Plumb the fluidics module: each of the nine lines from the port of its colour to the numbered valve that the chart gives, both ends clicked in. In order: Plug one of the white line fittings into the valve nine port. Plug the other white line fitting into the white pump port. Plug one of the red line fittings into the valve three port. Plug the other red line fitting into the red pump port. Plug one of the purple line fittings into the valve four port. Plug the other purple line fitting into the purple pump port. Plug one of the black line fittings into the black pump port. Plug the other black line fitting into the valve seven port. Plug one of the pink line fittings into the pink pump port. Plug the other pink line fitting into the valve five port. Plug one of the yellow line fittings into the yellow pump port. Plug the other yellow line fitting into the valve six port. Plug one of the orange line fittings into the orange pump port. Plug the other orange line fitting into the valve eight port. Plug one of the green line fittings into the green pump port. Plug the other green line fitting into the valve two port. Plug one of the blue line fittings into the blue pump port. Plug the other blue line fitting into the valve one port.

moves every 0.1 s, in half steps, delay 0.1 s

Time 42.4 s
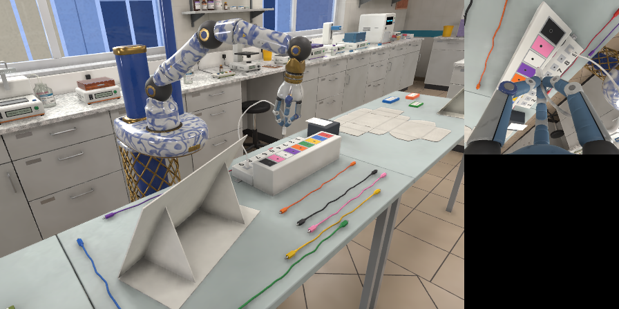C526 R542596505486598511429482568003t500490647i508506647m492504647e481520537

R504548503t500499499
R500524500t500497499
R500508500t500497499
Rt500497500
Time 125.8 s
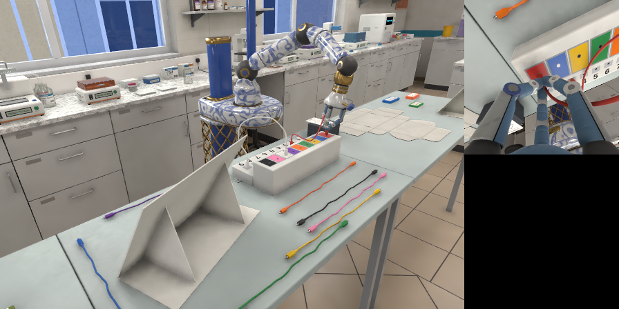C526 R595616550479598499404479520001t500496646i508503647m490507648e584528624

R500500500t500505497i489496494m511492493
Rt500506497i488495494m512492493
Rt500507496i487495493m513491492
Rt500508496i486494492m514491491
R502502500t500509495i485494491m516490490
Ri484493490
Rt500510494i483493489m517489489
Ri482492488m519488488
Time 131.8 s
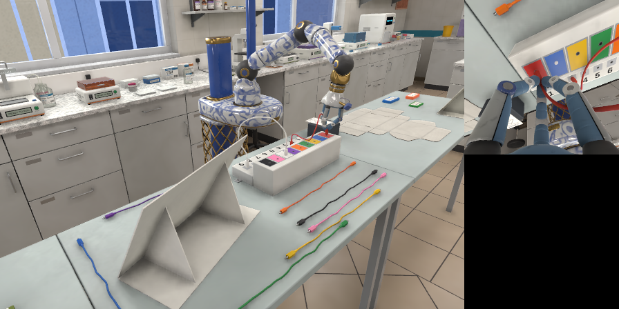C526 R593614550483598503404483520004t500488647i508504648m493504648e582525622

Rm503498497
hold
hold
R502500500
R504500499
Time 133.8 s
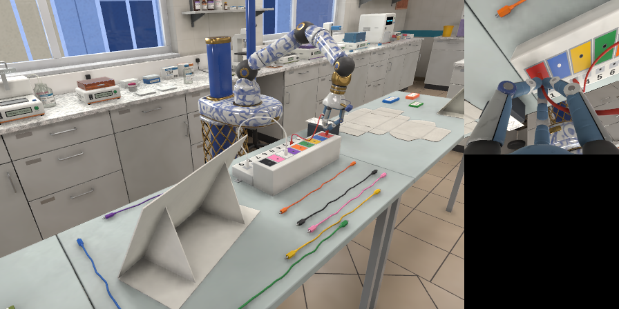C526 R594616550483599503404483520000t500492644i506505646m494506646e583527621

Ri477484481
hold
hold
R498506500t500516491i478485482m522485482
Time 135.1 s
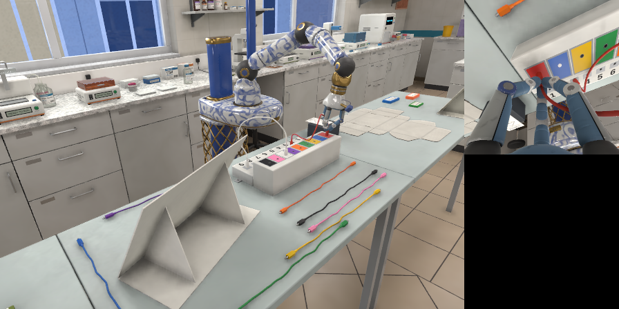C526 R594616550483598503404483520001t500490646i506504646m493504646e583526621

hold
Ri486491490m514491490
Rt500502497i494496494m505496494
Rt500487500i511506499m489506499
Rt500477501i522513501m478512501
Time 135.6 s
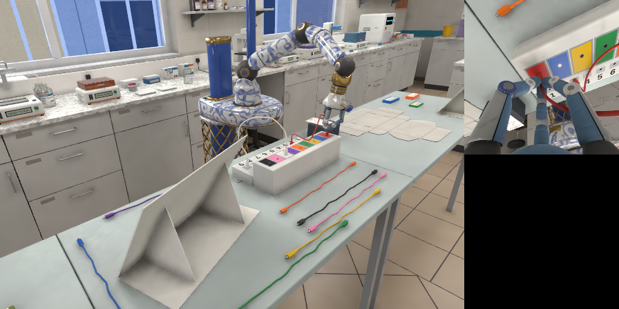C526 R594616550483598503404482520002t500489646i507504646m493504646e583526621

R500496502t500477502i525514502m476514502
Rt500487500i517509501m484509501
Rt500495500i507504500m493504500
Rt500499500
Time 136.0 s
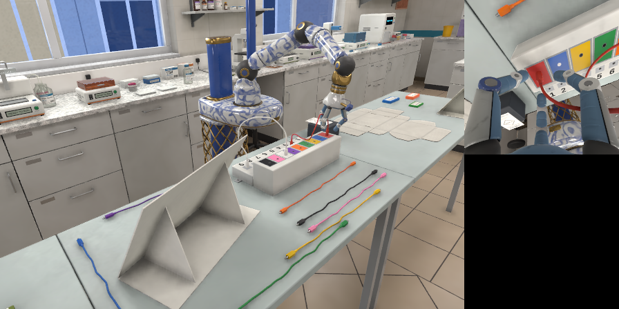C526 R594615550483598503404483520051t500466647i529516647m471516647e582526621

hold
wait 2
R504498499
R511498498
R517492495
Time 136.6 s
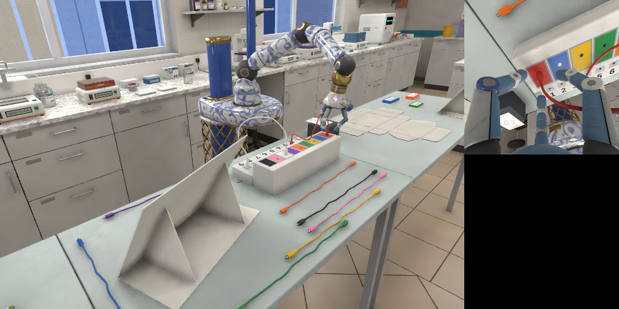C526 R595615550483598503404482520054t500465647i530517647m470517646e582526621

R524482495
R526466495e502504498
R523450497e500498500
R517428497
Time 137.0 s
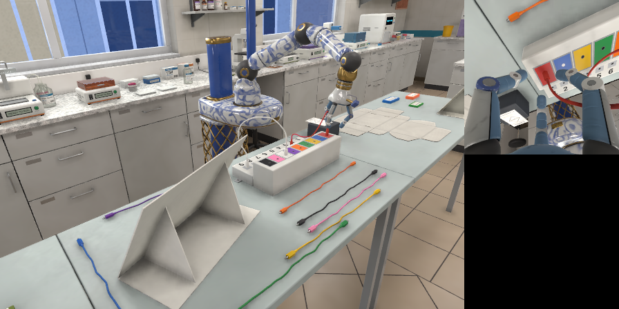C526 R599610549483598503404482520054t500465647i530517647m470517646e583527621

R509412498
R502402498
R500398500
R500406500
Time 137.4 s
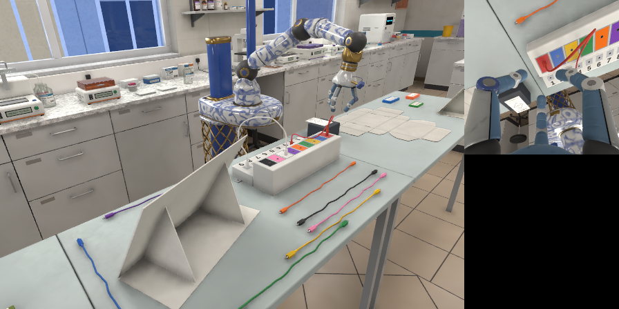C526 R602591548483599503404483520054t500465647i530517647m470518646e580523621

R500420500
R500442500
R500464500
R498482500
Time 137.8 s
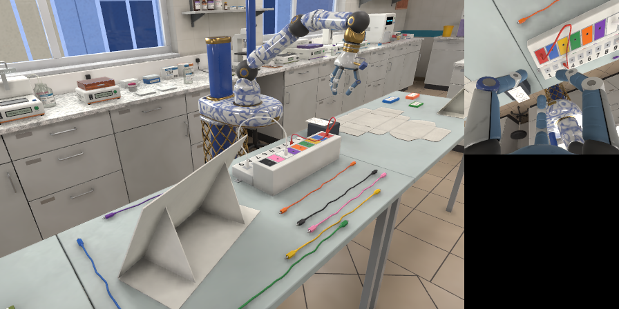C526 R602576548483599503404483520054t500465647i530517647m470518646e576519620

hold
hold
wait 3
R500504498
hold
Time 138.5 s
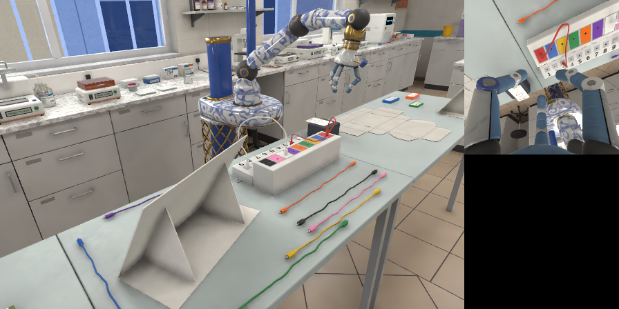C526 R602575548483598503404483520054t500465647i530517647m470518646e576518619

hold
hold
B500499500
B500492500
B499480500
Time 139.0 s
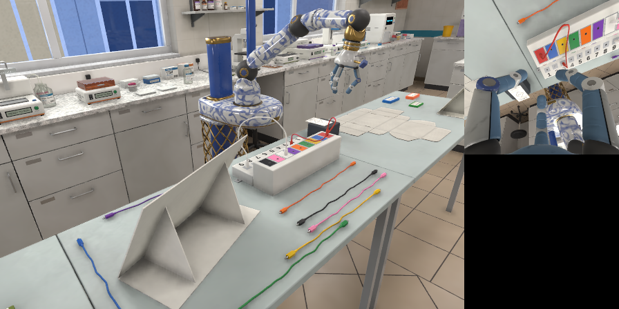C526 R602576548483598503404483520054t500465647i530517647m470518646e576519619

B498466500
B498457500
B498455500
B499458500
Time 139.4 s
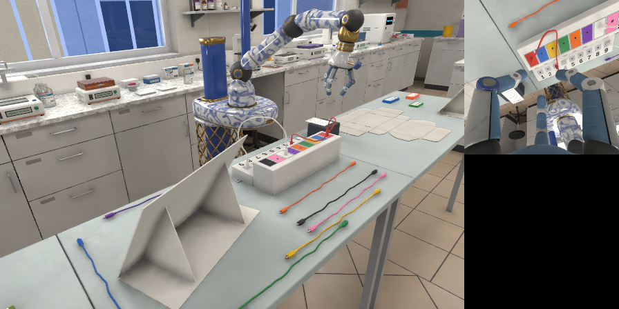C526 R592576541483598503404483520054t500465647i530517647m470518646e566519611

B499468500
B499482500
hold
hold
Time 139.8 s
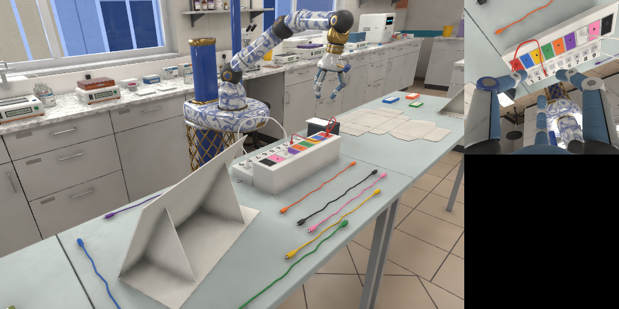C526 R581576531483599504404483520054t500465647i530517647m470518646e555519602

hold
hold
hold
hold
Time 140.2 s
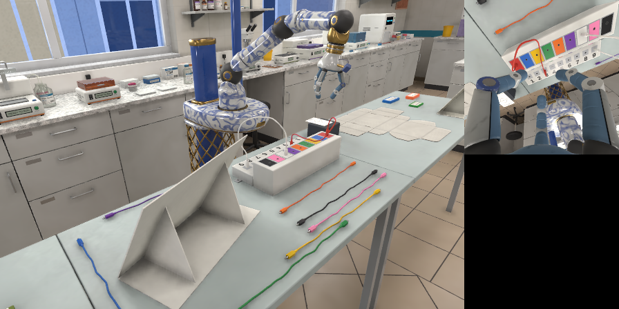C526 R581576532483598503404483520054t500465647i530517647m470518646e555519603

R484498499500496500500
R464496497500494498500
R435494497501488496500
R409492494503484496500
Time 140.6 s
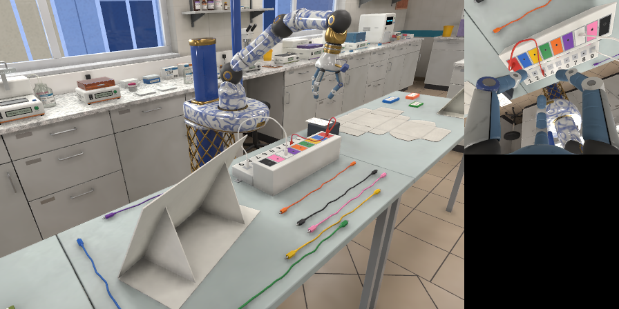C526 R578575532483599503403483518054t500465647i530517647m470518646e554517604

R385488493503478496500
R369486492501474496500
R361486492501474496500
R359488492502474498500
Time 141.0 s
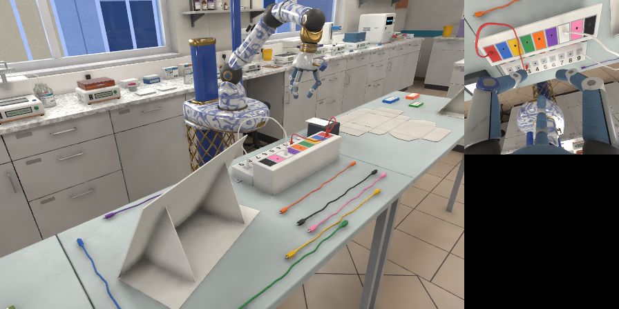C526 R555573531487599502401487503054t500465647i530517647m470518646e543505608

R361490490502474498500
R361492492501472496500
R359498492501472496500
R363510492500474498500
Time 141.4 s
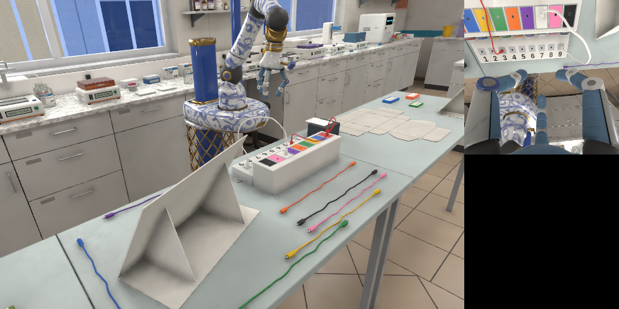C526 R526572529490599501402490483054t500465647i530517647m470518646e528496609

R369528490500474498500
R375544491500474498500
R383564492500472498500
R395580493500472498500
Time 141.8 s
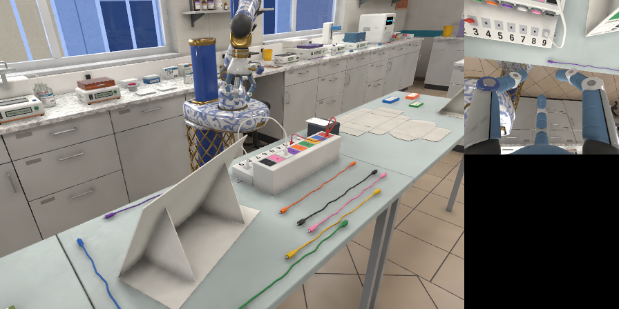C526 R498577528493600501407493464054t500465647i530517647m470518646e518494605

R413600495498474498500
R428612493498474498500
R444622495498474498500e488538428
R458630496498476498500e487544426
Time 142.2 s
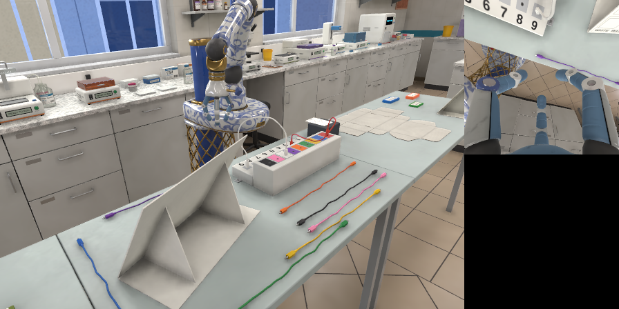C526 R479597527495600500416496447054t500465647i530518647m470518646e514498593

R472634498498480498500e483548425
R480632498498484498500
R488618500
R494598499498496500500
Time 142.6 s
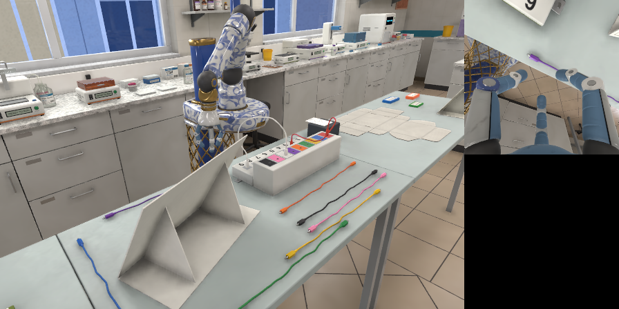C526 R472625527497600500424498434054t500465647i530518647m470518646e510508577

R500568500
R502542500
R502520500
hold
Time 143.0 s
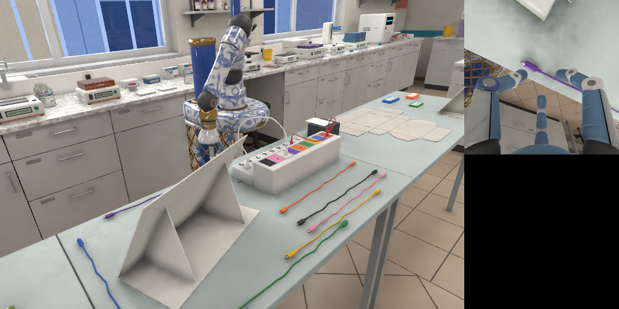C526 R471640527498600499426498433054t500465647i530518647m470518646e507516569

R500500498
hold
Rt500492500i491495500m509495500
Ri493496502m507496502
Ri493496502m507496502
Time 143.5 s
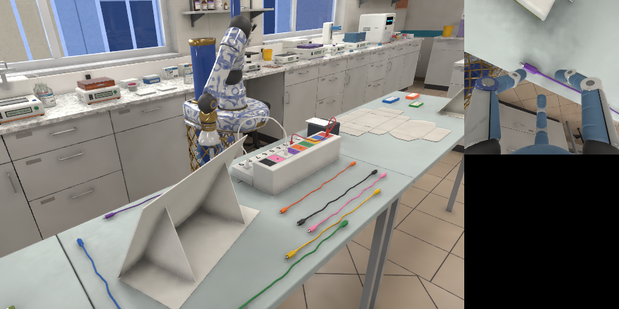C526 R471641527498600499426497433051t500461647i527516647m473515647e506516569

Ri491495500m508495500
Ri489494498m510494499
Rm509495498
hold
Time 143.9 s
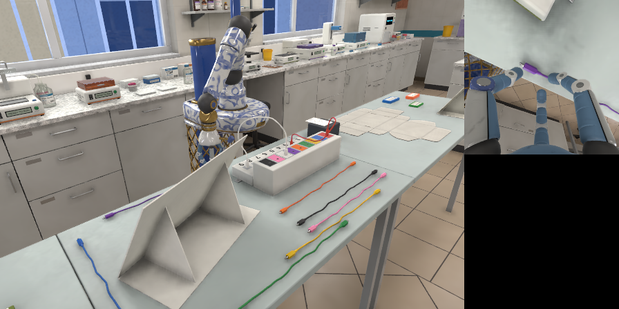C526 R471641527498600499426497433039t500457647i516510647m483510647e506516569

hold
hold
hold
R504510501500502500500
R506518501502504498500
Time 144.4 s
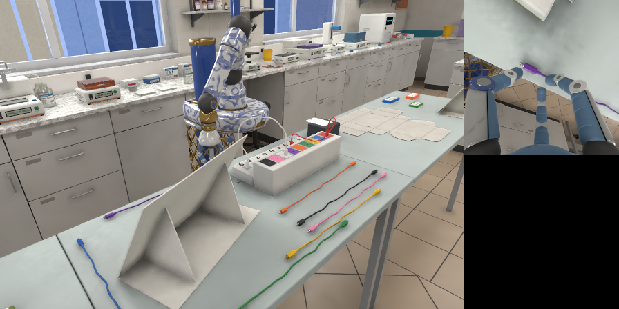C526 R471641527498600499426497433034t500457647i513508647m486508646e506516569

R506520501
R502518500
R500516500
R500514500
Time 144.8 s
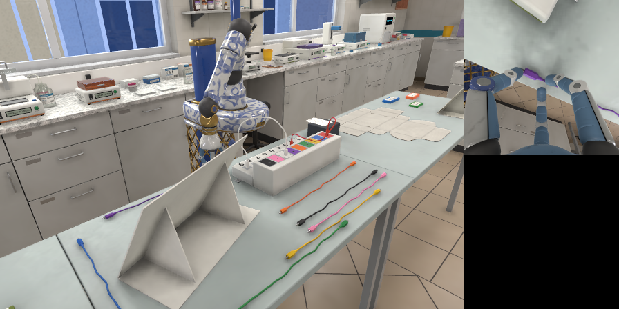C526 R472645527498600500425499434034t500457647i513508647m486508646e506519567

R500510500
R500508500
R498508500t500501500
Rt500503500
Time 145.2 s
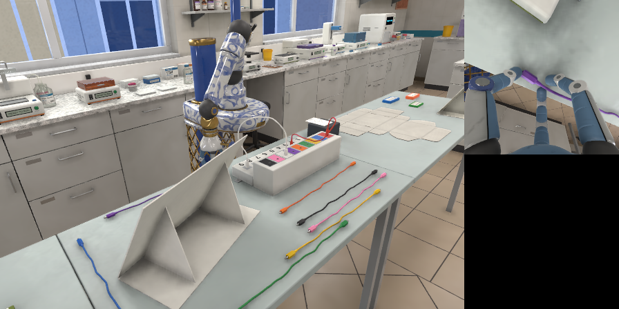C526 R472647527499600500425499434034t500456647i513508647m487508646e506520566

Rt500504500
R500500500
Rt500503499
hold
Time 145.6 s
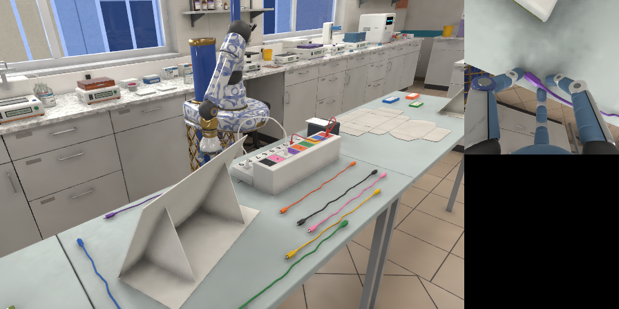C526 R472648527498600500424499434032t500459647i513508647m487508646e506521565

Rt500498500
Rt500496500
Rt500497501i494496500m507496500
hold
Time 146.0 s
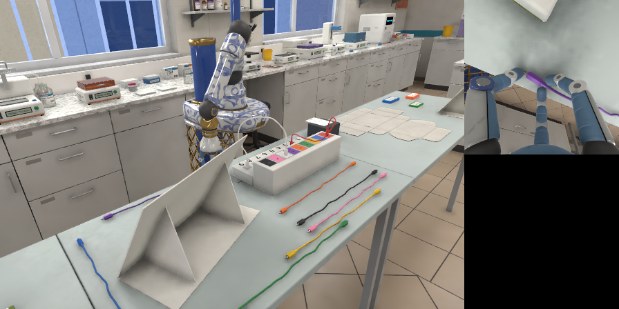C526 R472648527498600500425499434033t500457646i513508647m487508646e506521565

hold
Ri497498500
Ri495497499m503498499
Ri493497498m505498499
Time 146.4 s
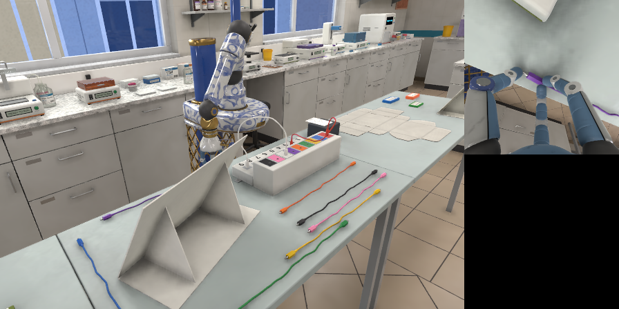C526 R472648527498600500425498434027t500456647i509505648m491505647e506520565

Ri491496497m506497498
Ri491496496m508498497
Rt500502499i490496494m509498495
Rt500503499i492498495m510498494
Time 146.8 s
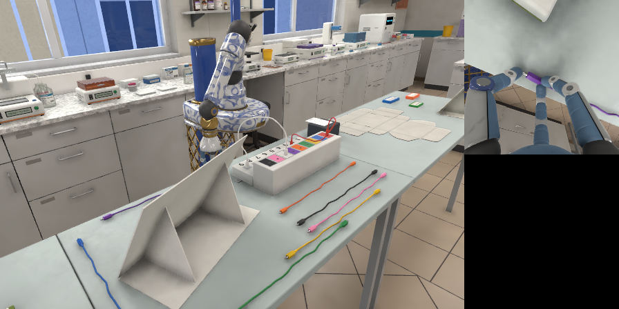C526 R472647527498600500425498434025t500456647i507504648m492504648e506520565

hold
hold
R497500495514500482500t500499500i499500499m501501500
R493498493530500465500t500499501i499501499m501502500
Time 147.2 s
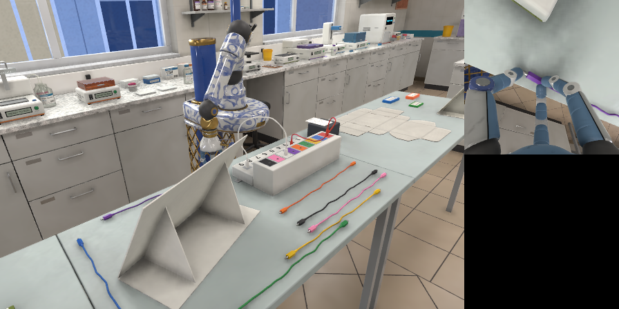C526 R472648527499600501425500434023t500457646i508504647m493503646e506520565

R488496489542500453500i497501499
R489494492545500448500i496501498m502503500
R489492494546500446500m503502500
R489490494545500450500i498499499m502500500
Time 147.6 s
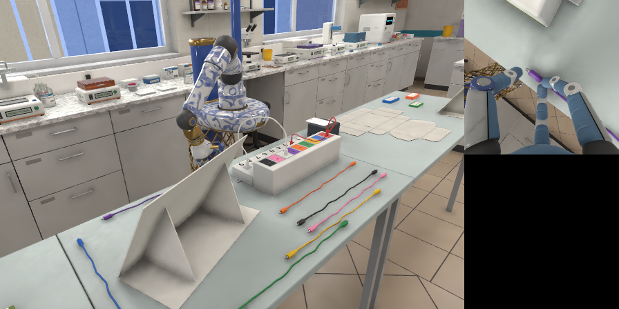C526 R472646526532590529432543441025t500456647i506505646m493505647e492533557

R491490496537500459500i499498500m502498500
R494490499525500468500i500499500m501498499
R498494502514502482500i500499500m500499499
R500498500m500499499
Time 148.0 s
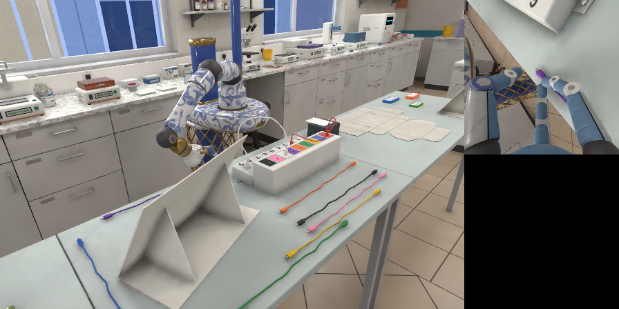C526 R471644526554570548447572455024t500456647i507504647m493505647e476554552

R500498500500500498500
hold
R500500500
Rt500511500
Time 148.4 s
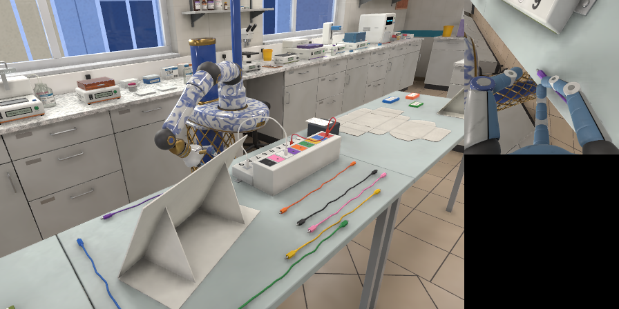C526 R471643526555568548448573455024t500456647i507504647m492504647e474556552

Rt500504503
Rt500505503
Rt500505502
Rt500509500
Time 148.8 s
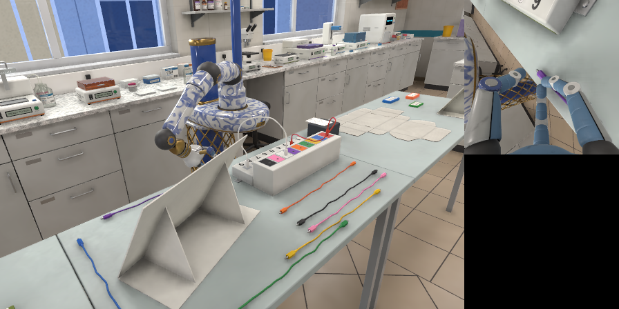C526 R471644526555568548448573455020t500463650i507504647m492504647e474556552

Rt500510499
Rt500510499
Rt500510499
Rt500510499
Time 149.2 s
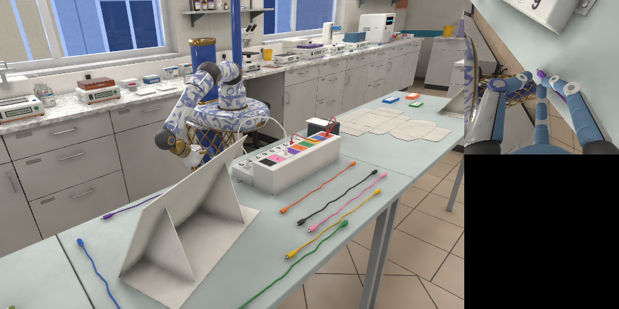C526 R471644526555568548448573455012t500475649i507504647m492504647e474556552

Rt500510498
Rt500508498
hold
hold
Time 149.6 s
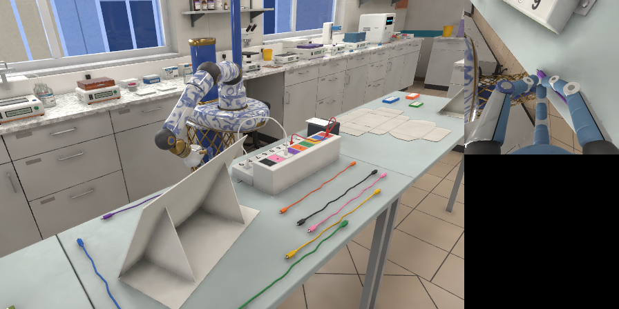C526 R471644526555568548448573455004t500486647i507504647m492504647e474556552

Rt500495499i504503500m496503500
hold
Rt500495499i504503500m496503500
Rt500493499i504502500m497502500
Rt500492500
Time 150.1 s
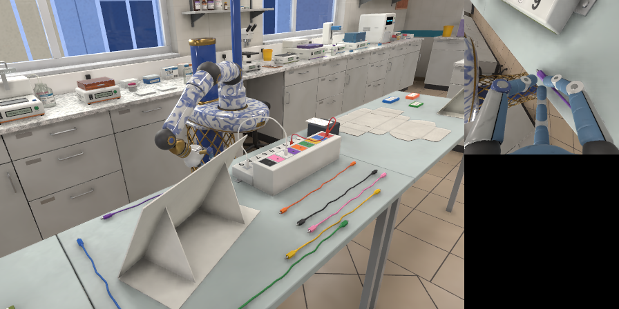C526 R471644526555568548448573455013t500482646i511506646m489507647e474556552

Rt500491501
Rt500490501
Rt500490501
Rt500490500
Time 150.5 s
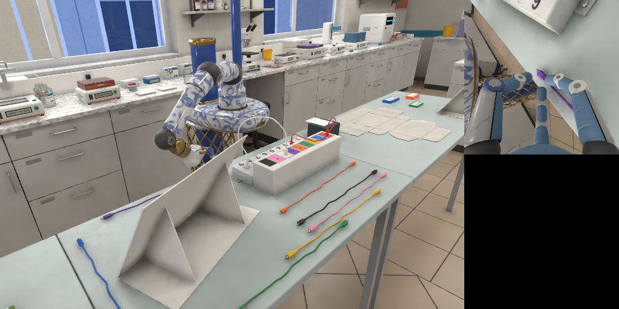C526 R471644526555568548448573455023t500472646i513507646m487508647e474556552

Rt500490500
Rt500491500
hold
hold
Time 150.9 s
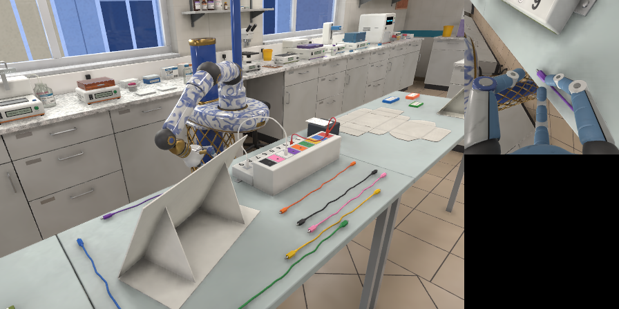C526 R471644526555568548448573455031t500459647i513507646m487508647e474556552

R500498500497500504500
R502498500492500509500
R504496503487500516500
R505496503481500523500
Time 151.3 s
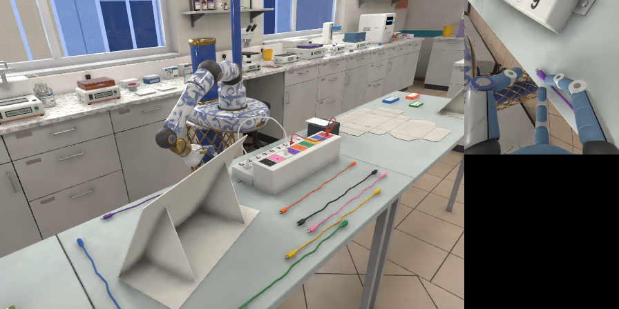C526 R471644526553571547446570454033t500457647i513507646m487508647e476553552

R505494503476500530500e560422514
R505492503471500533500
R507492504470500535500
R507492504470500535500
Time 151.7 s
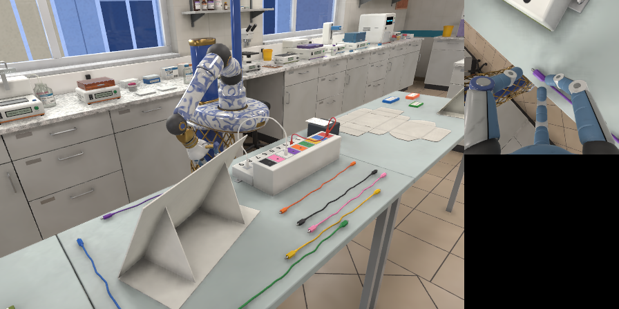C526 R471643526537587533434550444033t500457647i513507646m487508647e487537555

R507494504470500535500
R507494504470500535500
R505496503473500531500
R505496503478500526500
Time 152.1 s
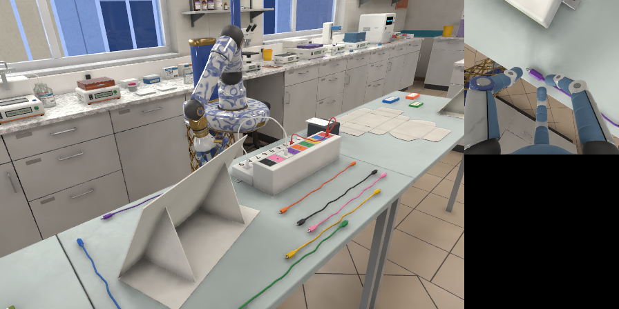C526 R472642526514598513425519436033t500457647i513507646m487508647e499523563

R504498503484500519500
R502498502489500514500
hold
hold
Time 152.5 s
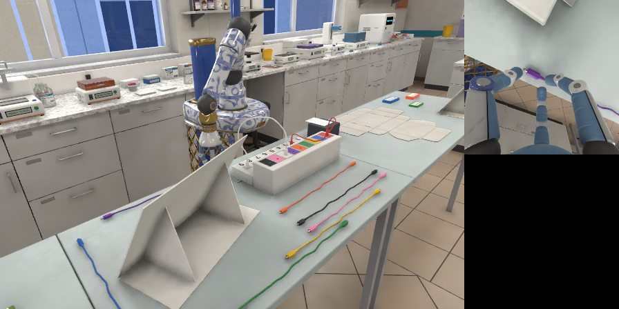C526 R472642526499600500424499435033t500457647i513507646m487508647e506517568

hold
R495508497
R489516496
R490520498
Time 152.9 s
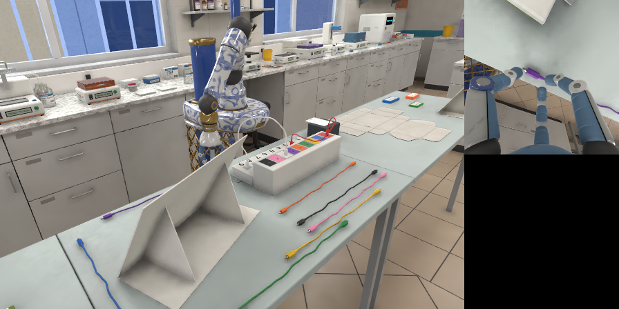C526 R472642526498600500424498435033t500457647i513507646m487508647e506518568

R496516499
R500514500
R500512500
R500510500
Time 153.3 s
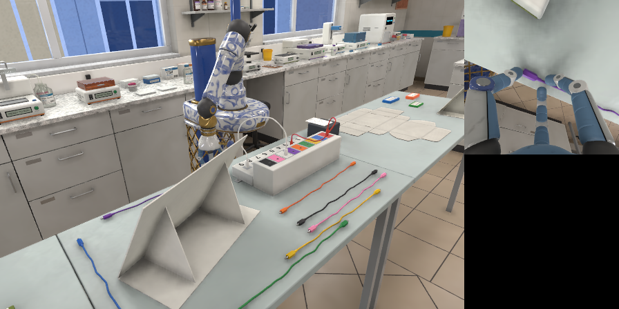C526 R471646526498600500424499435033t500457647i513507646m487508647e505520566

R500510500t500501500
Rt500503500
Rt500505500
Rt500506500
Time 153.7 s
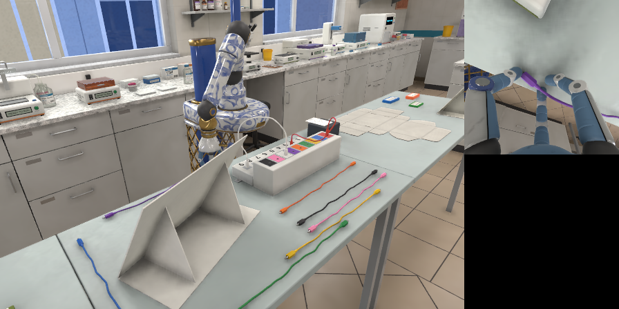C526 R471648526499600500424499435034t500456647i513507646m487508647e504521565

hold
Rt500502500
Rt500498500
Rt500494500
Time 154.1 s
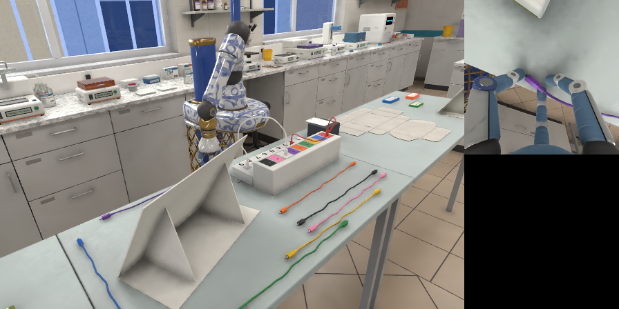C526 R471648526498600500424499435030t500461647i513507646m487508647e504521565

Rt500491500i494497500m506496500
Rt500496500
Rt500501500
R500500500i497498500m503498499
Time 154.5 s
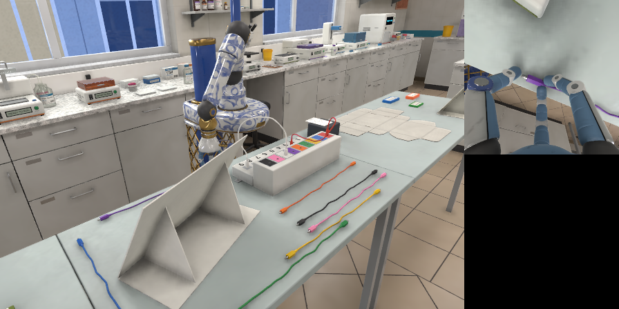C526 R471648526498600500424499435030t500454647i510506647m490506647e504521565

Ri495497499m505498498
Ri493497498m507498497
Rt500502500i491496497m508497496
Rt500503500i490496496m509497495
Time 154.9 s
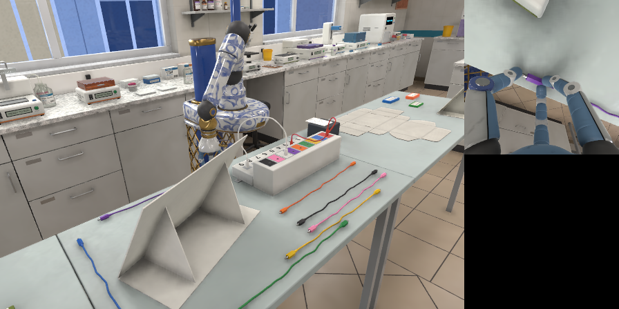C526 R471648526498600500424498435026t500456647i509504648m491504647e504521565

Rt500504500i489496495m511497495
Rt500505500i489496494m512497494
hold
hold
